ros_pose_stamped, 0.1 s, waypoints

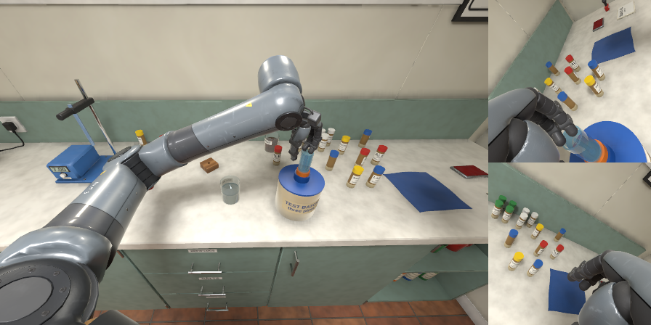R 520 -312 376, 0 0 -100, 100 0 0, 96, tips 17 -13 122, 29 106 123, 6 107 125, -18 107 121. L 573 34 251, 0 -1 -100, -86 51 0, 43, tips 16 -17 123, 26 -77 125, 6 -75 124, -13 -40 66. Head 21 39. Camera 130 31 544, 73 28 -62, 36 -93 0
right_pose: {position: {x: 0.5199, y: -0.3122, z: 0.3765}, orientation: {x: -0.707, y: -0.707, z: 0.000, w: 0.000}}
right_gripper: {position: 0.0960}
right_thumb: {thumb_x: 0.0168, thumb_y: -0.0127, thumb_z: 0.1219}
right_index: {index_x: 0.0291, index_y: 0.1060, index_z: 0.1235}
right_middle: {middle_x: 0.0056, middle_y: 0.1070, middle_z: 0.1246}
right_ring: {ring_x: -0.0180, ring_y: 0.1068, ring_z: 0.1211}
left_pose: {position: {x: 0.5731, y: 0.0342, z: 0.2509}, orientation: {x: 0.493, y: -0.870, z: 0.003, w: 0.000}}
left_gripper: {position: 0.0425}
left_thumb: {thumb_x: 0.0164, thumb_y: -0.0170, thumb_z: 0.1235}
left_index: {index_x: 0.0262, index_y: -0.0768, index_z: 0.1250}
left_middle: {middle_x: 0.0056, middle_y: -0.0752, middle_z: 0.1241}
left_ring: {ring_x: -0.0131, ring_y: -0.0402, ring_z: 0.0664}
head: {pan: 0.369, tilt: 0.675}

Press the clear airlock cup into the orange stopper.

right_pose: {position: {x: 0.5197, y: -0.3130, z: 0.3762}, orientation: {x: -0.706, y: -0.708, z: 0.000, w: 0.000}}
left_pose: {position: {x: 0.5724, y: 0.0337, z: 0.2322}, orientation: {x: 0.493, y: -0.870, z: 0.000, w: 0.003}}
left_gripper: {position: 0.0436}
left_thumb: {thumb_x: 0.0166, thumb_y: -0.0162, thumb_z: 0.1235}
left_index: {index_x: 0.0267, index_y: -0.0772, index_z: 0.1250}
left_middle: {middle_x: 0.0056, middle_y: -0.0762, middle_z: 0.1248}
left_ring: {ring_x: -0.0133, ring_y: -0.0403, ring_z: 0.0657}
head: {pan: 0.365, tilt: 0.675}
